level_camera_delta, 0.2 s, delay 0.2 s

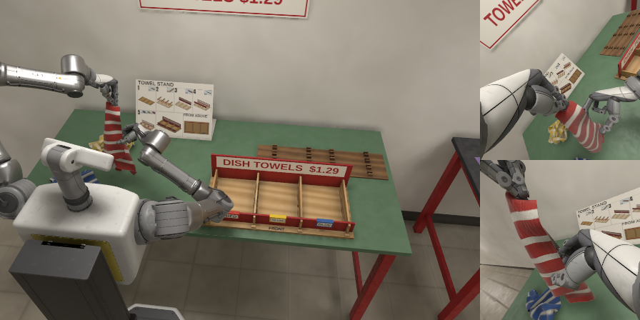R -489 1049 1205, -88 47 1, 1 0 100, 30, tips 15 28 134, 25 74 135, 7 73 135, -11 43 71. L -498 891 1239, 0 100 0, -51 0 -86, 0, tips 19 -53 133, 28 -56 136, 5 -47 132, -11 -47 60. Base. Camera 1363, 1 70 72, 100 -1 0

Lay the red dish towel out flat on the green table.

R499503499500500500499t500501500i500499500m501500500r500500500 L500496500t504472485i493521491m500507495r500500500 B500500500
